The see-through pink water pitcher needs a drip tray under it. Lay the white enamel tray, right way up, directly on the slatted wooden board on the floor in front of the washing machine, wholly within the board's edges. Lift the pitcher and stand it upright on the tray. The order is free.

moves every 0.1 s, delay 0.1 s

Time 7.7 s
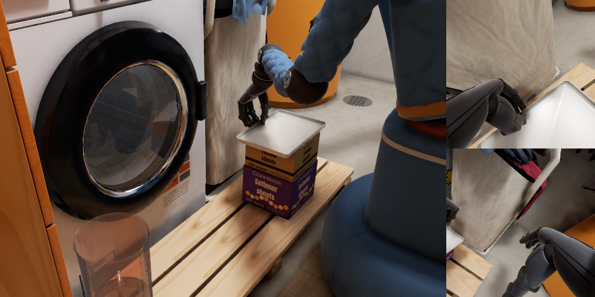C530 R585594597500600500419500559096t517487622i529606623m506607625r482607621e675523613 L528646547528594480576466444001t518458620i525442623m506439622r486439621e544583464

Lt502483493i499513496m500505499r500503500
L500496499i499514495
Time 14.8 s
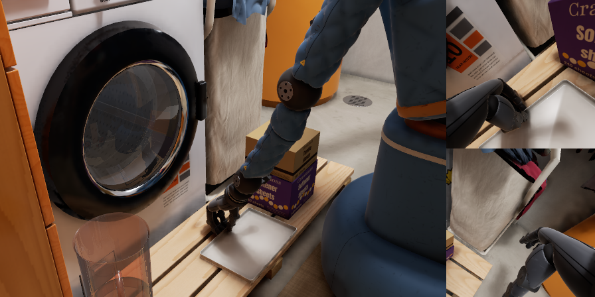C530 R585594597500600500419500559096t517487622i529606623m506607625r482607621e675523613 L503704490512599493578486439000t518458622i524444624m506443624r487444622e540583458

hold
L501498500
Lt503482492i499514494m500505498r500502499e501501499
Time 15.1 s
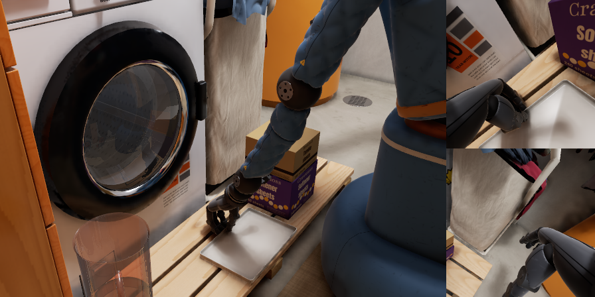C530 R585594597500600500419500559096t517487622i529606623m506607625r482607621e675523613 L503704490512599493578486440000t518458622i524444624m506443624r487444622e539583458

L500497499t501495498i500504498m500501499r500501500e503503494
L501497499t500501500i500499500m500499500r500499500e506505489
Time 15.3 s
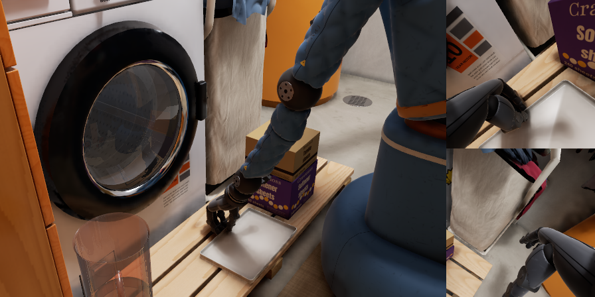C530 R585594597500600500419500559096t517487622i529606623m506607625r482607621e675523613 L503704490512599493578486440000t518458622i524444624m506443624r487444622e540583458

Lt500501500i500499500m500499500r500498500
L501496499r500499500
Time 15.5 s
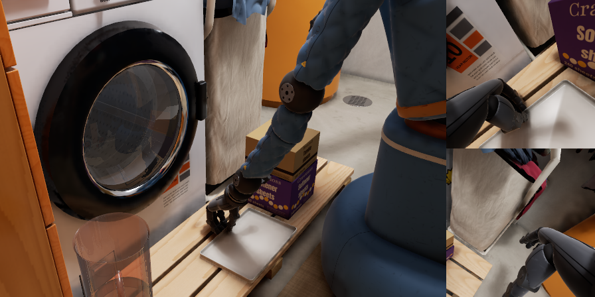C530 R585594597500600500419500559096t517487622i529606623m506607625r482607621e675523613 L503704490512599493578486439000t518459622i524443624m506443624r487444622e541584455

L500495499t500501500i500499500m500499500r500499500
L500493499t500505500i500495500m500495500r500495500
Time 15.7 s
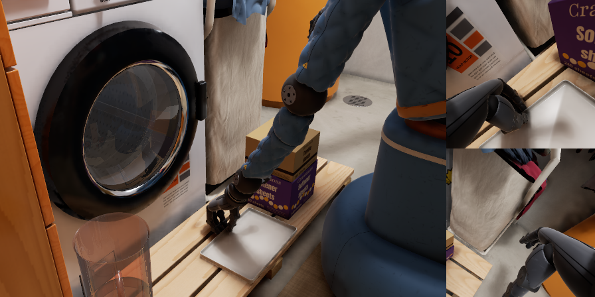C530 R585594597500600500419500559096t517487622i529606623m506607625r482607621e675523613 L503703490512599493579486440002t518460622i525442624m506442624r487442622e542585453

L500487499t499511501i501492500m500493500r499493499
L504484499i500495500r499493499
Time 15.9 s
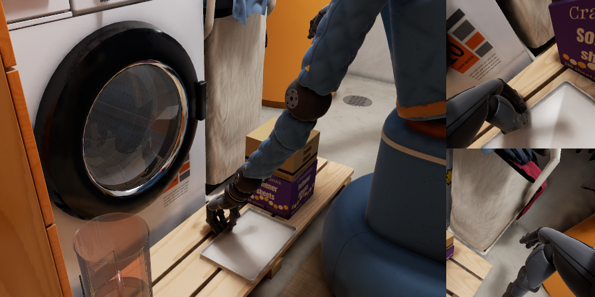C530 R585594597500600500419500559096t517487622i529606623m506607625r482607621e675523613 L503702490511599492579486440005t518462622i525440624m506440624r486441622e543586449

L510487496
L514493492
